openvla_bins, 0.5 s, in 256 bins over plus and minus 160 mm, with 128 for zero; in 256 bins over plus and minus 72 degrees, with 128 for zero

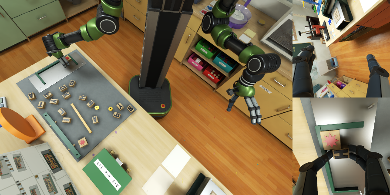R -562 -238 962, -8 40 91, 72 66 -23, 35, tips 0 -27 145, 12 25 147, -12 25 146. L 432 75 642, 8 96 26, -19 -24 95, 126, tips 0 75 145, 12 -74 147, -12 -74 147. Base. Camera 869, 10 -41 -91

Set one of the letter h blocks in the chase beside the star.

129 128 128 128 128 128 81 128 117 130 128 137 130 128 137 130 128 128 128 128 128 128 255 128 128 128 128 128 128 128 128 128 128 128 128
